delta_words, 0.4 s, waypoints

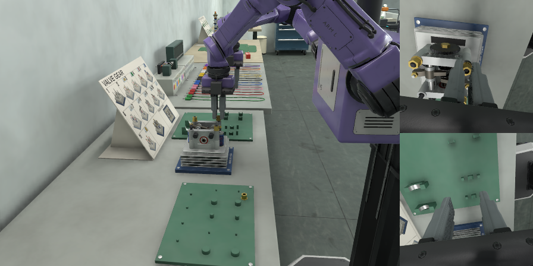R 102 322 1215, 0 100 1, 99 0 -14, 40. L 48 356 985, 0 100 0, 98 0 -22, 12. Base. Camera 496, -1 39 92, 100 3 0

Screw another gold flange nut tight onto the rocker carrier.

R right 0 L down 1 near 1 cw 13 close 5 B500500500
